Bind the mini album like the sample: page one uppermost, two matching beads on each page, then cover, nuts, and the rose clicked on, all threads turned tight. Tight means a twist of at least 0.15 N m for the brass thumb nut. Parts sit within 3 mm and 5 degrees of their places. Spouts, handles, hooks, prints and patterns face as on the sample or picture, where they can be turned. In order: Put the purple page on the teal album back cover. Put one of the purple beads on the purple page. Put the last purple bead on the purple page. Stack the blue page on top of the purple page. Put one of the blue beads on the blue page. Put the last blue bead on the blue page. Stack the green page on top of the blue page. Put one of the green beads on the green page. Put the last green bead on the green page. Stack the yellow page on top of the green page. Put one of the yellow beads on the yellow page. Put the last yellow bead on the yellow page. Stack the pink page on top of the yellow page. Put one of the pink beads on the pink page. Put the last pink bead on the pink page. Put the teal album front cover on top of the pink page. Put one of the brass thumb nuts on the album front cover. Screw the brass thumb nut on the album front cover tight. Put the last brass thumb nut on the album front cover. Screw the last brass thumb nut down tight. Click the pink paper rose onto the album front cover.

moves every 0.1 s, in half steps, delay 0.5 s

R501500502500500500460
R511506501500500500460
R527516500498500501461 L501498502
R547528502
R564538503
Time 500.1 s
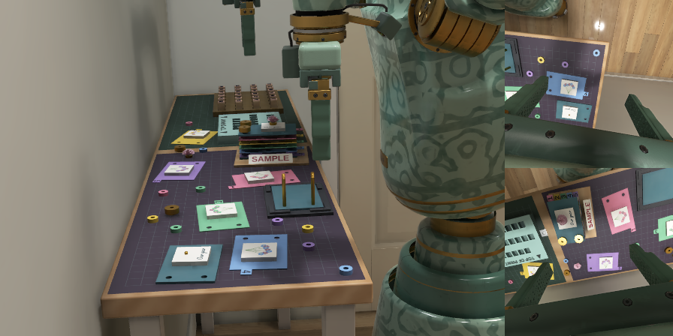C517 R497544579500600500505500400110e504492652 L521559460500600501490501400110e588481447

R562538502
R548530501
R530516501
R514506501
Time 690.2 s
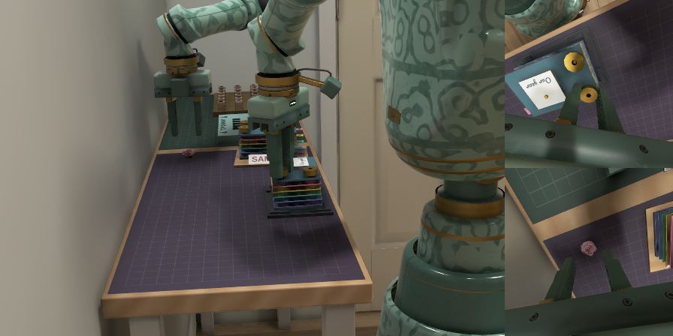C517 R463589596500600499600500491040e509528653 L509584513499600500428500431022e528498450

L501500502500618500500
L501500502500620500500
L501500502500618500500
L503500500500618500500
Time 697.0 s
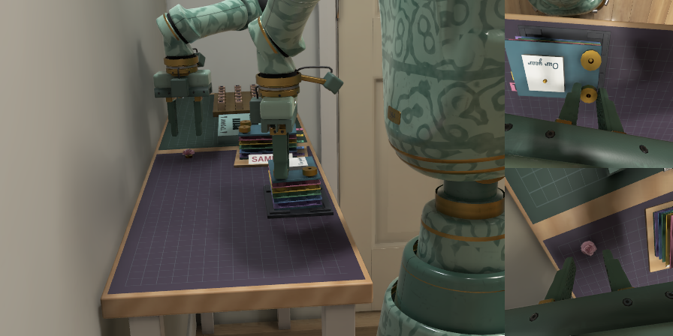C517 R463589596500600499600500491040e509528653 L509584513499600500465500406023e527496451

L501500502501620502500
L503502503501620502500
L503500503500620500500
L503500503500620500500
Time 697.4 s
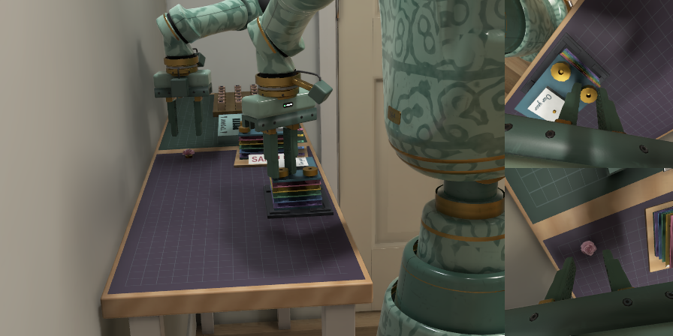C517 R462589596500600499600500491040e509528653 L509584513500600500406500466022e528499450

L503500503500618500500
L503502500500618500500e502510499
L503502500500618500500
L503500500499620498500
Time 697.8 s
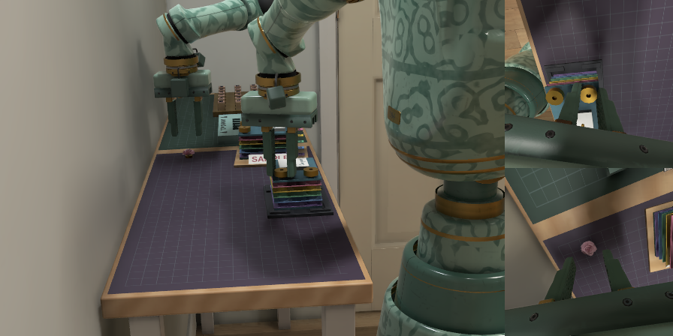C517 R462589596500600499600500491040e509528653 L509584513499600499414499551022e529503449

L503500500499620498500
L503500500500620500500
L502500499500620500500
L502500499500620500500
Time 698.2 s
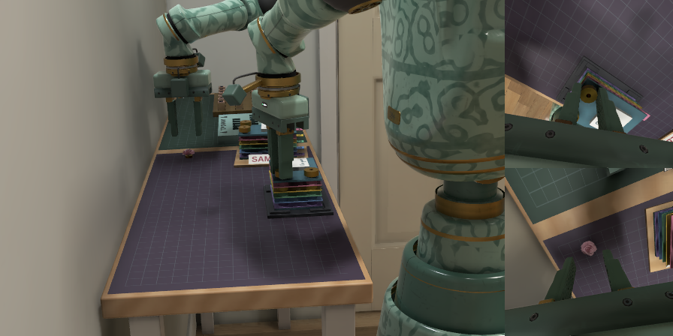C517 R462589596500600499600500491040e509528653 L509585513499600499483500599022e529506448

L502500499500620500500
L502500499500606500500
L500500500500582500500
L500500500500552500500
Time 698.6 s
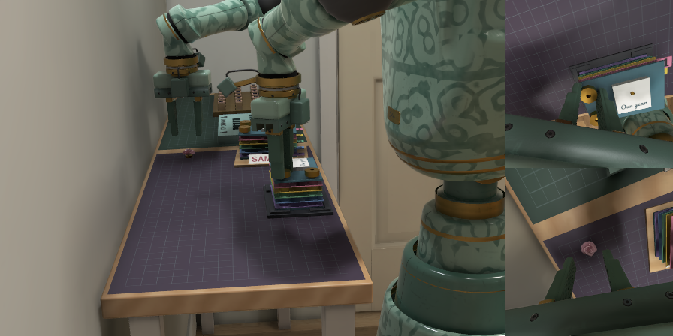C517 R462589596500600499600500491040e509528653 L509585513499600499564501577022e530509447

L500500500500524500500
hold
hold
L502500499500500500510
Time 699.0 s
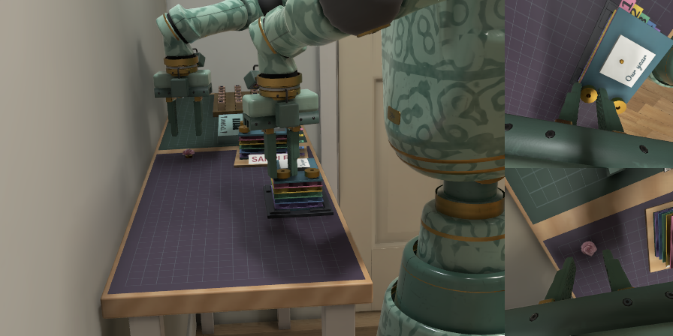C517 R462589596500600499600500491040e509528653 L509585513499600499599502512022e531512446

hold
hold
hold
L501498502501494502500
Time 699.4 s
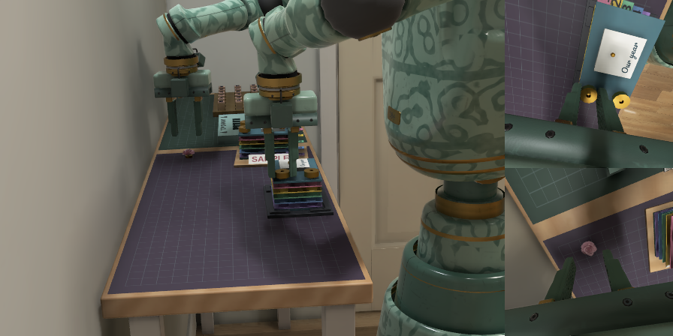C517 R463589596500600499600500491040e509528653 L509585513498600499600502501022e531513446

L501498502501470502500
L500498500500442500500
L500500500500414500500
L501500502500392500500
L501498502500382500500
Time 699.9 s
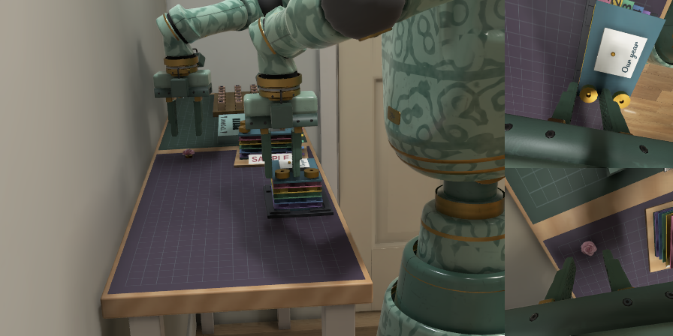C517 R462589596500600499600500491040e509528653 L509585513498600499600502502032e532513446

L500498500500380500500
L500500500500380500500
L500498500500382500500e492478509
L501498502500382500500
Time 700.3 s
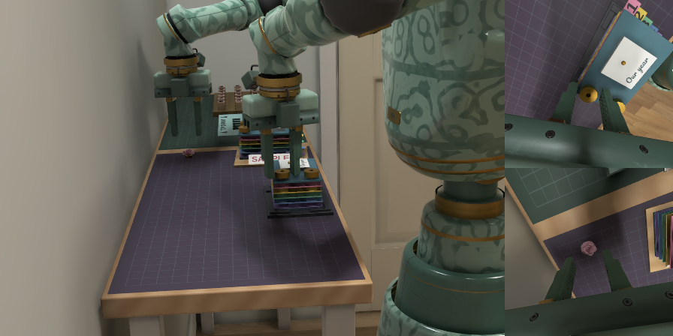C517 R462589596500600499600500491040e509528653 L509585513498600499588502548032e531511446

L501498502500380500500
L501500502500382500500
L500500500500382500500
L500498500500380500500
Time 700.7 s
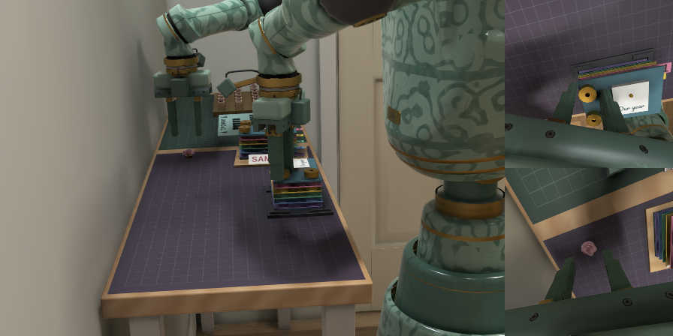C517 R462589596500600499600500491040e509528653 L509585513499600499520501598032e530507447

L502498499500382500500
L500498500500380500500
L501500502502380499500
L501498502502382499500
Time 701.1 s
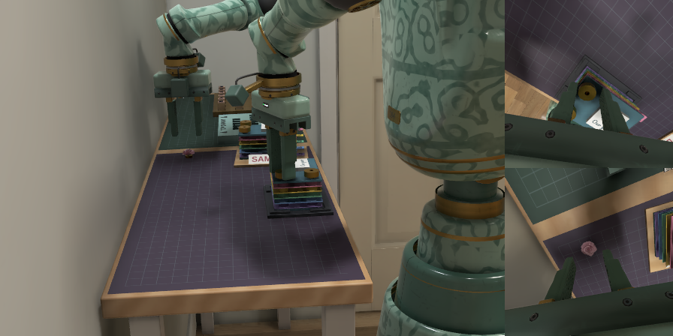C517 R462589596500600499600500491040e509528653 L509585514499600499439500579032e529504449

L500498500500382500500
L500500500500382500500
L500500500500382500500
L500498500500382500500
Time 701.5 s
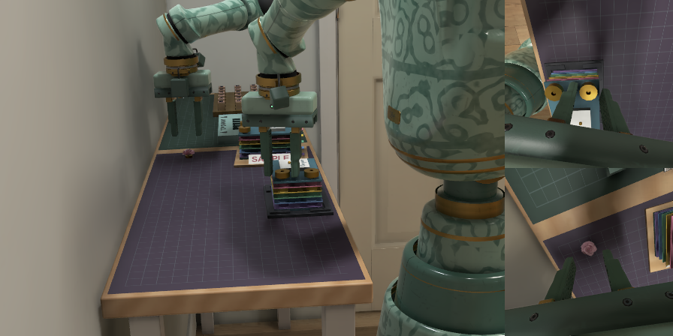C517 R462589596500600499600500491040e509528653 L509585513499600500400499504032e528501449

L500498500500380500500
L501498502502380499500
L501498502502382499500
L502498499500380500500
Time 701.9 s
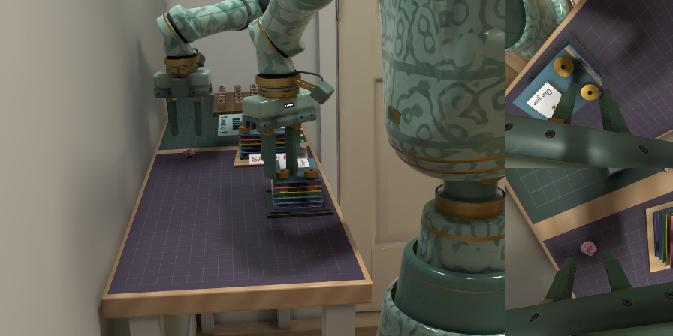C517 R462589596500600499600500491040e509528653 L509585513499600500432499427032e527498451

L502500499500384500500
L500500500500404500500
L501498502501432502500
L502498499500464500500
